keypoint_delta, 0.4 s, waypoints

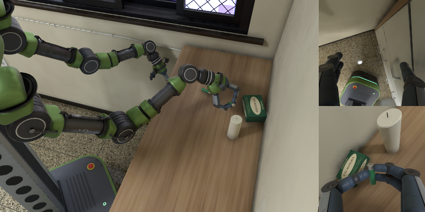R 255 932 760, 56 70 -44, -81 35 -48, 8, tips 0 -13 129, 12 12 130, -12 13 130. L -49 1211 1184, 6 100 0, 76 -4 -65, 126, tips 0 75 145, 12 -74 147, -12 -74 147. Camera 1869, -4 77 64, 100 5 0

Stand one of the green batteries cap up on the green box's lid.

R540523521519442463535432465t500506497i500494497m500494498 L499500500
